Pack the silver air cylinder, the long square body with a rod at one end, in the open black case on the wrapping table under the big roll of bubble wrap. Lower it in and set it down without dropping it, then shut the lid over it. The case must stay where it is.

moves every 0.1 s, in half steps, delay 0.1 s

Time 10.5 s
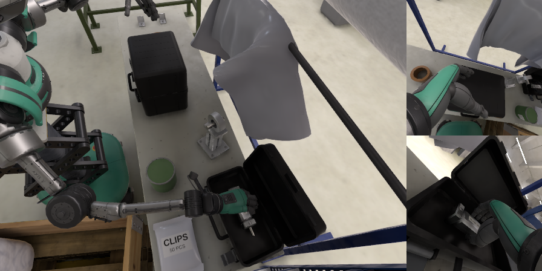C559 R540689297540591490587466536050t514514624i522578626m504579626r488581622l473575609e416654286 L450611444522566428429461442096t515512623i521394624m504394625r487393622l472396602e366626498

R498422501506502487500t501497500m500504500r500504500
R503422501510504479500i499502500m500500499r500499500l500506500
R507426500513506473500t500505500i499497500m500496500r500497500l500498500
R512432500514506470500t500506500i500496500m500495500r500492500l500496500
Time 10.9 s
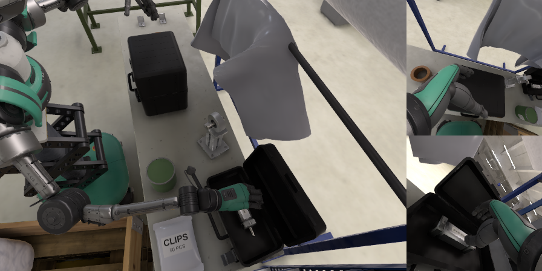C559 R540675297550586494583454532057t515511624i521583626m504583625r488584622l472584609e414652283 L450611444522566428429461442096t515512623i521394624m504394625r487393622l472396602e366626498

R518436503515506467500i500496499m500495500r500495500
R525440503515506467500t500504500i500494500m500495500r500495500l500496500
R531440504513506468500t501500500i500499500m500499500r500496500
R535442504513506468500t500507499i500496499m500498499
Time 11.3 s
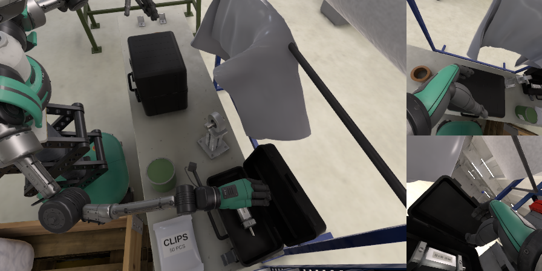C559 R546658298571570500569430521044t515517625i521576626m504576625r488577622l473577609e413656285 L450611444522566428429461442096t515512623i521394624m504394625r487393622l472396602e366626498

R539448506513506468500t500501500i500498500m500498500
R551460513510504475500t500503500i500497500
R559474519508504483500t501509499i500494500m500496500
R555490520504502491500t500499500i500501500m501500500
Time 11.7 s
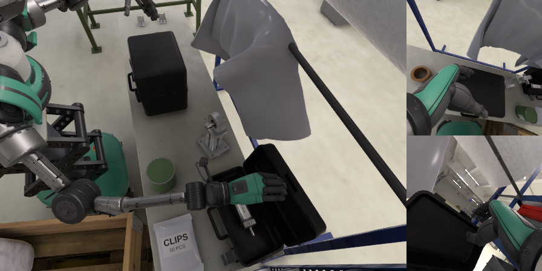C559 R558649300583556503555417512036t515522624i521572625m504574625r488575622l473577609e422653292 L450611444522566428429461442096t515512623i521394624m504394625r487393622l472396602e366626498

R547504522t500497500i500502500m500501500
R543510515500500500500i500503500
R541514512
R538512507500502500500t500502500i500497500m500497500r500497500l500498500
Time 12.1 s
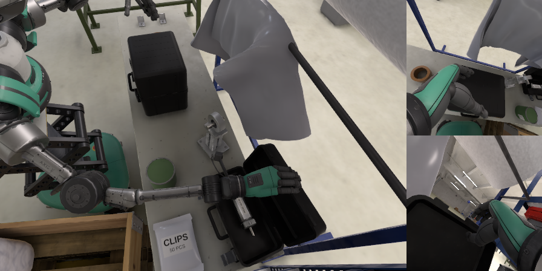C559 R567650305584555503554417512040t515519624i521574625m504574625r488575622l473577609e429643293 L450611444522566428429461442096t515512623i521394624m504394625r487393622l472396602e366626498

R530510510t500505500i500495500m500495500r500495500l500496500
R523508509i500495500m500495500r500495500
R511504502t500504500i500495500m500495500r500495500l500496500
R501504502t500503500i500495500m500495500r500495500l500496500
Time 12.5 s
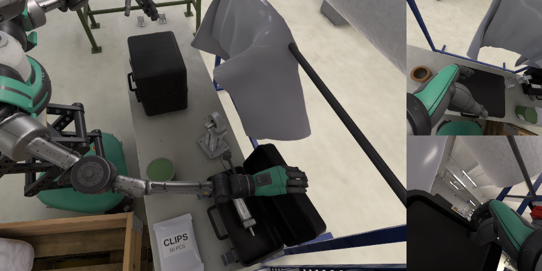C559 R573652306584555503554417512029t515524624i521568625m504569625r488569622l472572610e437634301 L450611444522566428429461442096t515512623i521394624m504394625r487393622l472396602e366626498

R497508499t500503500i500495500m500495500r500495500l500495500
R499508498t499503500i500495500m500495500r500495500l500495500
R500506500t499504500i500495500m500495500r500495500l500494500
Rt500504500i500495500m500495500r500494500l500494500
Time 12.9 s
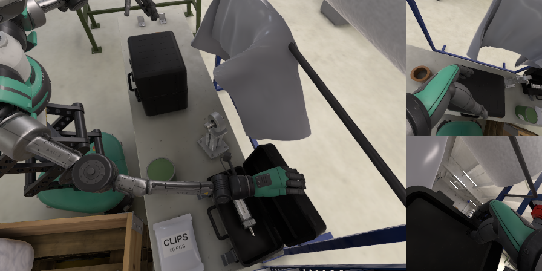C559 R572654306584555503554417512019t515528624i521562625m504562625r488563622l472566610e437634302 L450611444522566428429461442096t515512623i521394624m504394625r487393622l472396602e365626498

R501500502t500504500i500495500m500495500r500494500l500494500
R501500502t500504500i500495500m500495500r500494500l500494500
R501502502t500504500i500494500m500495500r500494500l501493500
Rt500504500i500494500m500494500r500494500l501493499
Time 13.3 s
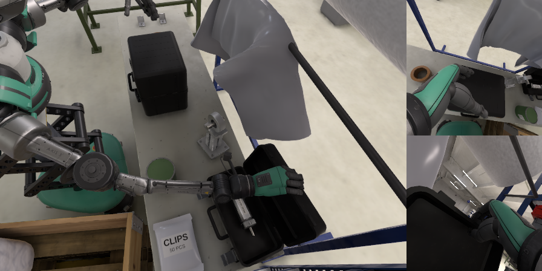C559 R573654306584555503554417512009t515532624i521557626m504557626r488556622l471560610e437634302 L450611444522566428429461442096t515512623i521394624m504394625r487393622l472396602e365626498

Rt500504500i500499499m500499499r500499499l501494499
Rt500504500m500501499r500500499
Rt500501500i500496499m500497499r500498499l502496500
Rt501511496i499488497m501493498l502495500
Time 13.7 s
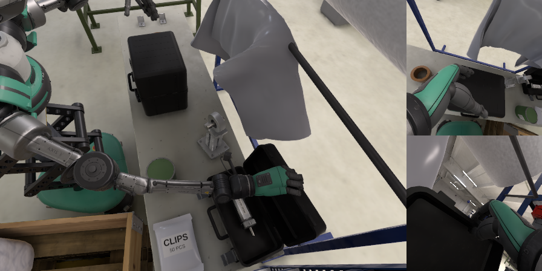C559 R573654306584555503554417512004t515536624i521556626m504556626r487555622l471554610e437634303 L450611444522566428429461442096t515512623i521394624m504394625r487393622l472396602e366626498

R500504500501500497500t502521491i499483494m501490496r501496498
R499506498500500486500t503529486i498480491m501489495r501494498
R497506499503498475500r501495498
R491502496505498471500t503528487l501499500
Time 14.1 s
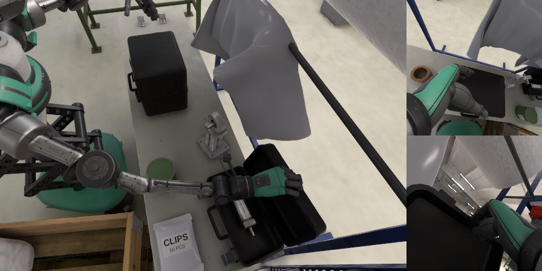C559 R573654306589545504545411511000t516538624i523553626m504553625r488554622l471551610e438636307 L450611444522566428429461442096t515512623i521394624m504394625r487393622l472396602e366626498

R482500495506500472500r501494497
R473498491507500474500
R465496486510500475500
R460498485512500474500
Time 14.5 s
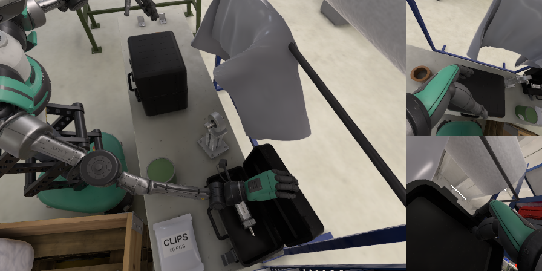C559 R568651304596528507528404506000t516538624i523552626m504552625r488554622l471550610e436640304 L450611444522566428429461442096t515512623i521394624m504394625r487393622l472396602e366626498

R460500485512500474500
R461504487511500476500
R464506488510500479500t502522491i497486494m500494497r500496499
R474510493507500489500t501508498i499495498m500498499r500499500
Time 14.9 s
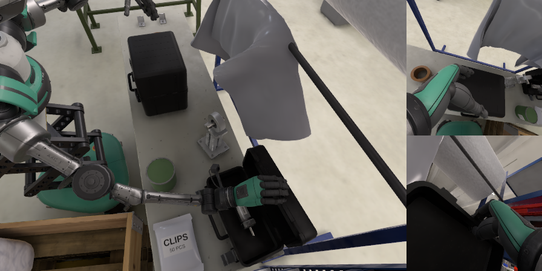C559 R560650301599511509511401498000t516538624i524553626m504553625r488554622l471550610e431645299 L450611444522566428429461442096t515512623i521394624m504394625r487393622l472396602e366626498

R485514498503498498500t500499500i500501500m500500499r500501500l500501500
R492514503502498503500t500498500m500501500l500502500
Rt500497500i500500499m500500499r500501499l499502500
Rt500497500i500500499m500500499r500501499l500502500
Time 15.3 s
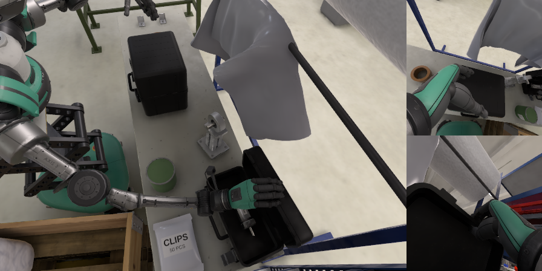C559 R558650300599510509511401496006t516536624i524557627m504557626r487558623l470553610e429646296 L450611444522566428429461442096t515512623i521394624m504394625r487393622l472396602e366626498

Rt500495500i500504499m501505499r501504500l501509501
Rt500497500i499505499r501505499l502511499
Ri498503499m500503499l502509498
R496502500i496501499l503503498
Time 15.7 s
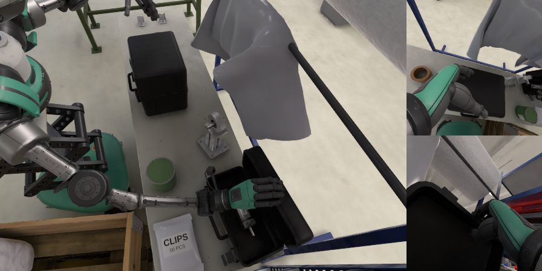C559 R558652300599511510511401496016t516532624i523563626m505563626r488563622l471563609e429646296 L450611444522566428429461442096t515512623i521394624m504394625r487393622l472396602e366626498

R489500498499496503500t499500501r499500499l503505498
R481498493500494507500
R475496490500490512500i499498499m500498499l504504499
R467496485500488514500i499497499m500497499r500499500l504504500
